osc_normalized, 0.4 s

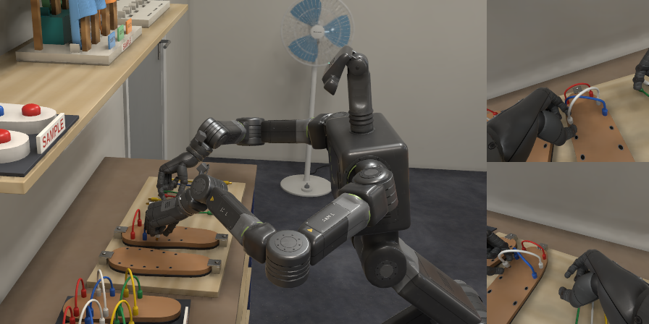R 563 -57 85, 7 47 -88, 99 -15 0, 10, tips 15 29 124, 15 65 126, 6 43 74, -10 40 66, -21 39 59. L 584 109 66, 13 -38 -91, -99 1 -15, 10, tips 15 -29 124, 15 -64 125, 7 -43 74, -10 -40 66, -21 -39 59. Base. Camera 469 1746 911, -6 -93 -37, -100 5 3

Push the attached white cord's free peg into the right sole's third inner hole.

[0.000, 0.000, 0.000, 0.000, 0.000, 0.000, 0.79, 0.000, 0.000, 0.000, 0.000, 0.000, 0.000, 0.000, 0.000, 0.000, 0.000, 0.000, 0.000, 0.000, 0.000, 0.000, 0.015, 0.004, -0.004, 0.000, 0.000, 0.000, 0.99, 0.001, -0.042, -0.003, 0.007, 0.054, 0.001, 0.000, 0.000, 0.000, 0.000, 0.000, 0.000, 0.000, 0.000, 0.000, 0.000, 0.000, 0.000]
